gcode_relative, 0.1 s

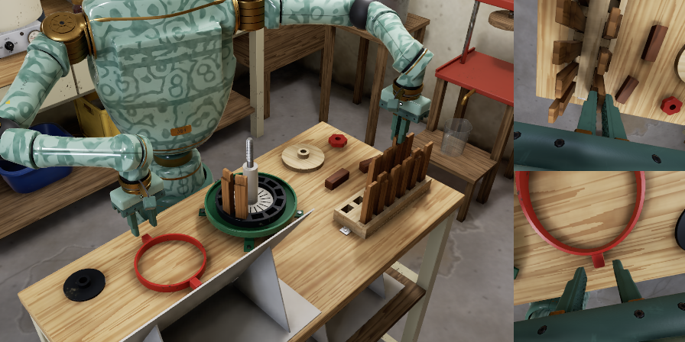R 455 -181 58, 0 0 -100, 35 -94 0, 38. L 499 470 160, 0 0 -100, -94 -35 0, 9. Base. Camera 1391 -283 921, -73 30 -61, 39 92 -1

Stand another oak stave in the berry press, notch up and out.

T2 G91 G1 X-0.3 Y0.9 Z22.6 A0.0 B-0.1 C-1.0 S0.0
